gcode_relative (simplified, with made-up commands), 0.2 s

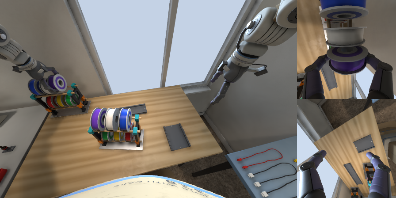R 422 -267 1106, 17 0 -98, -94 29 -17, 107, tips 0 -62 146, 0 62 147. L 535 547 1033, 33 6 -94, 92 18 34, 82, tips 0 52 146, 0 -46 146. Base. Camera 99 4 1397, 67 2 -74, 3 -100 0

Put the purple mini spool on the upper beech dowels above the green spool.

T1 G91 G1 X0.0 Y0.0 Z0.0 A0.0 B0.0 C0.0 S107.8
T2 G91 G1 X0.1 Y-1.7 Z-0.1 A0.0 B0.0 C0.0 S67.0
